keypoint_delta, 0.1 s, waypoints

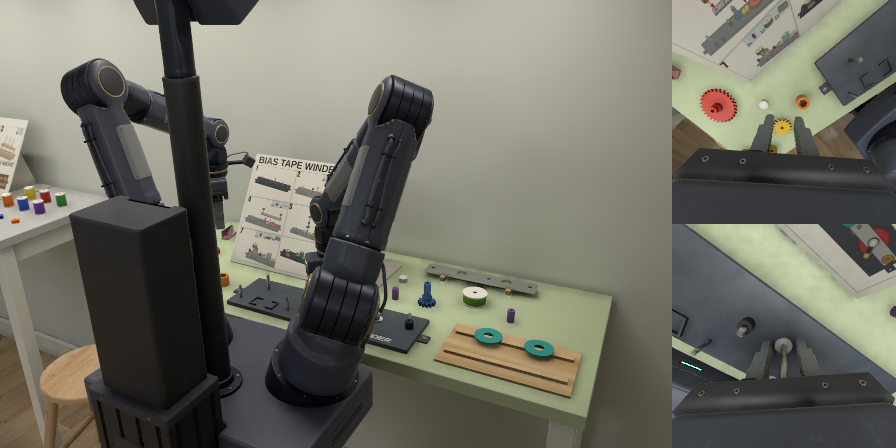R -21 637 1131, 0 100 0, 98 0 19, 33. L -300 513 1327, 0 100 0, 28 0 -96, 27. Base. Camera 663, -1 37 93, 100 2 0

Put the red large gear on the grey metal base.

R502440499 L473520545501501497499500506 B500499500
